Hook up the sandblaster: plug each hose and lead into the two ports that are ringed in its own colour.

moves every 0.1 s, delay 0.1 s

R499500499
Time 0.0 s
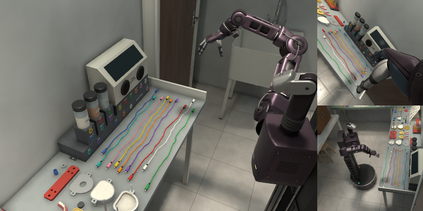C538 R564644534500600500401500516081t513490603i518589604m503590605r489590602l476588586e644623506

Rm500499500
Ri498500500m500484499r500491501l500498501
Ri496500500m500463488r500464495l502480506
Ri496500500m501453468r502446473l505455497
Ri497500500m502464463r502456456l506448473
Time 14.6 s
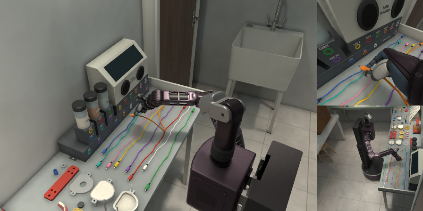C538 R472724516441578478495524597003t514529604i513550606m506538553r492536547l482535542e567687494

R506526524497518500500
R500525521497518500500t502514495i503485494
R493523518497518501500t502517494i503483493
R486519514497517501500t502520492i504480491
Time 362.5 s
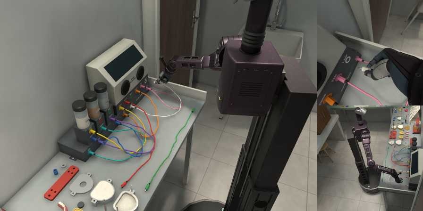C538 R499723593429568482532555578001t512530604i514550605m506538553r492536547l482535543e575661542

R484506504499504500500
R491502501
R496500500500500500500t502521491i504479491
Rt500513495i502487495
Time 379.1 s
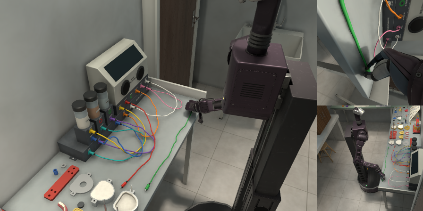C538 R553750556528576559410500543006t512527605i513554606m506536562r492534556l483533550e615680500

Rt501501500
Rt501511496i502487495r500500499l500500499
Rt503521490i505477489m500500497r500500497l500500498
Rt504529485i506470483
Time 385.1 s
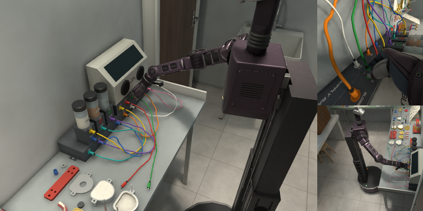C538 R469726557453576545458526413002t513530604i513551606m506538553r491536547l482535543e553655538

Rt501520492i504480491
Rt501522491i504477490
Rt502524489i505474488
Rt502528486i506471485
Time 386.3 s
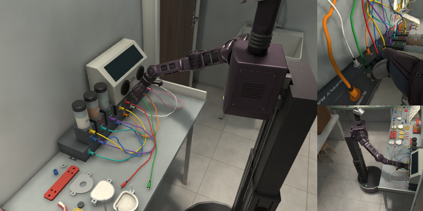C538 R468726557453576545459526413001t514531604i513550606m506538553r491536547l482535543e550655536

hold
R497499501t500521491i504477490
R499499500t500507498i501492498
Rt500499500i500501500
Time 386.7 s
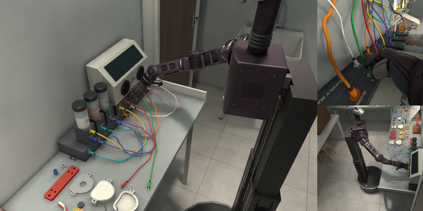C538 R468726557453576545459526413001t514531604i513551606m506538553r491536547l482535543e550655536

R499500500t500497500i500503500
Rt500495500i500504500
Rt499493500i500504499m500499504r500499504l500499503
R504499497t499495500m500500505r500499503
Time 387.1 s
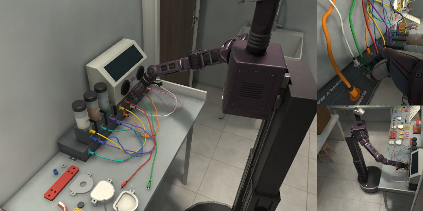C538 R468726558453576546458526413007t514527604i513555606m506538553r491536547l482535543e551655536

R508499495i500501499m499500505r500498506l501498505
R509499494i499499500m499500505r500500503l500500503
R509500494t499500500m500500504r500500503
R506500495m500500502r500500502l500500501
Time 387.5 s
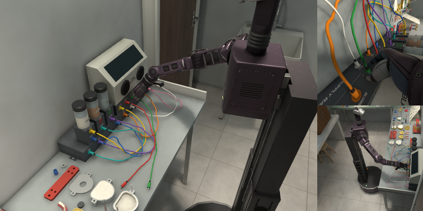C538 R470726556453575546458526413011t513523604i513556605m505537559r491535552l482533548e554655538

Rm500500502
Rl501500501
Rr500500501l501500501
Rt500504500i501495500m500500501r500500501l501499502
R501500498
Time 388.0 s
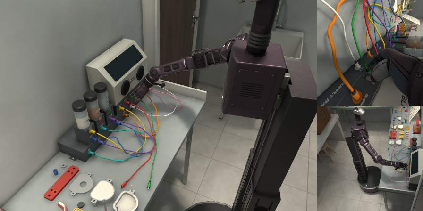C538 R471726556453576546458526413011t513523604i512556605m505537562r491534554l482533549e556655539

R501501497t500504500i501495500
Rt500504500i500495500
Ri500495500
Rt500504500i501495500
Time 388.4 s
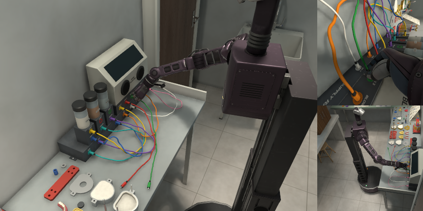C538 R471727555453576546458526413002t513528604i513549606m505537562r491534555l482532550e556656539

Rt500504500i501494499
Rt500504500i500499499
Rt500504499i501494498l500500499
R501498499t501509497i502489496m500500498r500500498
R500496499t501512496i503485495m500500497l501500498
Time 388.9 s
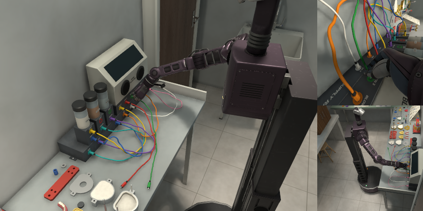C538 R471726555453576546458526413000t513530605i514548606m505537562r491534555l482532550e556656539

R499497500r500500498l501500498
R498498500i501486495m500500497r500500498
R497498501r500500498l501500498
R495498502m500500497r500500498
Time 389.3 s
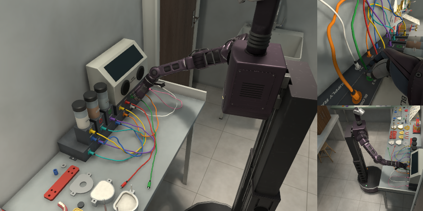C538 R471726555453576546458526413000t514530605i516545606m505537559r491534553l483532548e556655539

R492498503i502486495r500500498l500500498
R491498504
Rt499513495m500500498r500500498l500500498
hold
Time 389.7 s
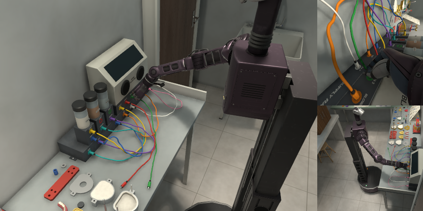C538 R471726556453576545459527413000t516530605i514545606m505537556r492534551l482532546e554656538

hold
R492497502t499517494i503483493m500501498r500501498l500501499
R490496501t499518493i503482492
R490496501i503482492
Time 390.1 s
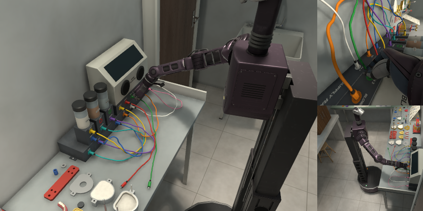C538 R471726556453576545459527413000t516530605i514544606m505537554r492534549l482533544e553655538

R490497503m500500499r500501499l500501499
R489498504
R489498505
R489498506
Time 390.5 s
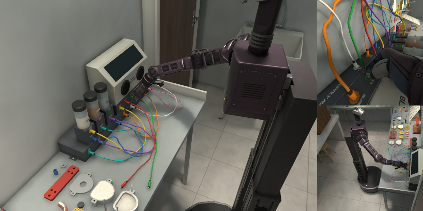C538 R470725555454576545459526413000t517530605i515544606m505538553r492535548l482534543e552655537

R490498506
hold
hold
hold
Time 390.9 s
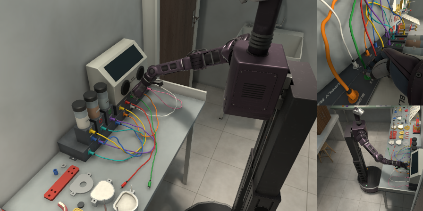C538 R469725556453576545459526413000t517530605i515544606m505538553r492535547l482534543e551655537

R495498502t497516494i502485493m500500501l500501500
R498497499t496507497i500495497m500499504r500500503l500500502
R503491495t496497499i499507499m500498507r500499507l501499506
R510483491500501501500t496494500i499511500m500499505l500499504
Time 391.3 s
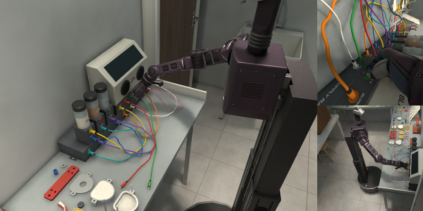C538 R469724556453576545458527413000t516530604i514544605m505537555r492535549l482534544e553655538

R520478485499502501500t498492501i499513501m500500503r500500503e529480524
R528473482498505501500i499507501m500500502r500500502l500500501e533476525
R534471480497508501500m500500502
R538471479496510502500m500500502l501499502
